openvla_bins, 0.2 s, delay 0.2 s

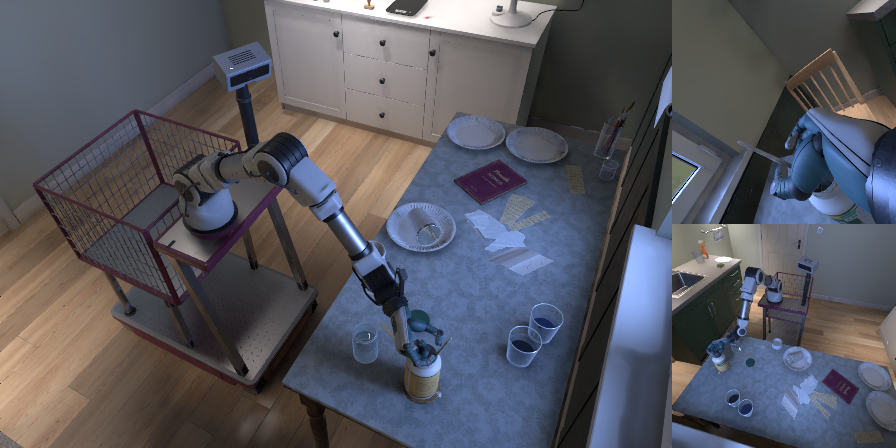R 241 300 1210, 88 46 -13, -45 72 -53, 15, tips 17 26 107, 17 68 107, 6 44 74, -10 40 65. Camera 2028, -6 -70 -71

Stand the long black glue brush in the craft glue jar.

106 113 127 128 128 128 104 128 128 128 128 130 129 128 128 128 128 128 128
